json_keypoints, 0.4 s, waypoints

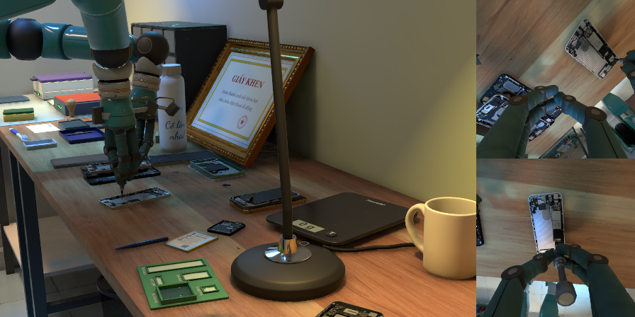R 501 -79 63, 1 0 -100, 16 -99 0, 3, tips 0 -9 145, 12 9 146, -12 13 145. L 562 48 57, -29 -12 -95, -70 -65 29, 0, tips 0 6 145, 12 -4 146, -12 -3 146. Base. Camera 172 -1256 391, 43 87 -25, 90 -45 -2
{"right": {"points": [499.9, -79.0, 182.9, 499.3, -67.4, 62.9, 502.9, -90.3, 62.9], "thumb": [0.0, -9.3, 145.2], "index": [11.5, 8.8, 146.0], "middle": [-11.5, 13.0, 145.5]}, "left": {"points": [596.7, 62.3, 170.7, 555.5, 41.9, 59.4, 569.4, 55.0, 53.6], "thumb": [0.0, 5.7, 145.1], "index": [11.5, -3.9, 146.2], "middle": [-11.5, -3.2, 146.3]}, "base": [0.0, 0.0, 0.000]}

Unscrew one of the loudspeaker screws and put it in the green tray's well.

{"right": {"points": [499.9, -78.9, 176.2, 499.4, -69.0, 56.2, 502.6, -88.7, 56.2], "thumb": [0.0, 4.7, 138.2], "index": [11.5, 3.8, 144.0], "middle": [-11.5, -5.0, 137.5]}, "left": {"points": [596.5, 62.5, 170.2, 555.2, 42.1, 58.9, 569.1, 55.1, 53.2], "thumb": [0.0, 3.9, 144.4], "index": [11.5, -2.4, 145.4], "middle": [-11.5, -1.6, 145.9]}, "base": [0.2, 0.0, 0.000]}
